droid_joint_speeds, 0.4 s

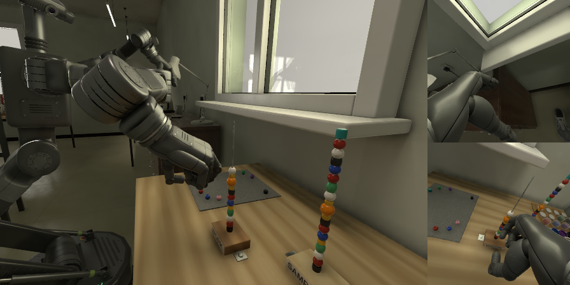R joints 90 45 96 84 -49 -104 -84, 205 -720 137, 19 25 -95, 81 -58 1, 16, tips 17 25 107, 17 68 108, 6 43 71, -9 40 62, -21 40 56. L joints 116 3 -80 82 73 -97 77, 496 -86 362, 0 0 -100, -100 0 0, 96, tips 15 12 123, 21 -106 124, 4 -106 125, -13 -107 122, -28 -104 102. Torso joints 243. Camera -2 -1010 315, 65 72 -25, 74 -67 2

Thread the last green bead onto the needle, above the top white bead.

[0.02, -0.63, 0.12, 0.45, 0.05, 0.22, -0.15, 0.82, 0.000, 0.000, 0.000, 0.000, 0.000, 0.000, 0.000, 0.000, 0.004, 0.000, 0.001, 0.002, 0.000, 0.000, 0.003, 0.00, -0.01, 0.00, 0.00, 0.00, 0.00, 0.00, 0.00, 0.000, 0.000, 0.000, 0.000, 0.000, 0.000, 0.000, 0.000, 0.000, 0.000, 0.000, 0.000, 0.000, 0.000, 0.000, 0.000]
